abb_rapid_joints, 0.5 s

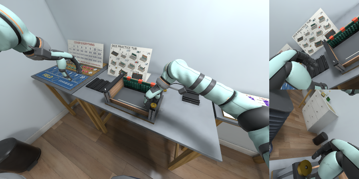R joints 81 35 -52 87 136 -97 -22, 470 8 146, 0 0 -100, -44 90 0, 22, tips 4 16 103, 12 64 105, 5 36 62. L joints 54 103 -9 122 125 -100 75, 431 333 321, 0 0 -100, -100 0 0, 40, tips 13 -13 105, 20 -65 106, 6 -66 106. Torso joints 208. Base. Camera 171 21 516, 72 17 -67, 20 -98 -3
T_ROB_R: MoveAbsJ [81.5,35.3,-52.3,86.9,135.8,-97.3,-21.9], vmax, fine, tool0;
T_ROB_R: g_MoveTo 21.6;
T_ROB_R: Set_thumb [4.4,16.0,103.4];
T_ROB_R: Set_index [12.4,64.1,105.5];
T_ROB_R: Set_middle [5.4,36.2,62.1];
T_ROB_L: MoveAbsJ [53.6,102.7,-9.1,121.9,125.1,-99.8,75.3], vmax, fine, tool0;
T_ROB_L: g_MoveTo 40.3;
T_ROB_L: Set_thumb [12.8,-12.8,104.8];
T_ROB_L: Set_index [19.7,-65.4,105.6];
T_ROB_L: Set_middle [5.7,-66.1,105.7];
Set_torso [208.3];
Set_base [0.0,0.0,0.0];

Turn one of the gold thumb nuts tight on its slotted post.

T_ROB_R: MoveAbsJ [80.4,36.6,-52.7,93.4,133.9,-94.7,-18.2], vmax, fine, tool0;
T_ROB_R: g_MoveTo 25.1;
T_ROB_R: Set_thumb [17.7,12.1,105.1];
T_ROB_R: Set_index [12.3,64.0,105.5];
T_ROB_R: Set_middle [5.4,36.2,62.3];
T_ROB_L: MoveAbsJ [53.4,102.7,-9.0,121.7,125.0,-99.8,75.0], vmax, fine, tool0;
T_ROB_L: g_MoveTo 40.6;
T_ROB_L: Set_thumb [12.9,-12.6,104.8];
T_ROB_L: Set_index [19.7,-65.5,105.5];
Set_base [-0.1,-0.1,0.0];
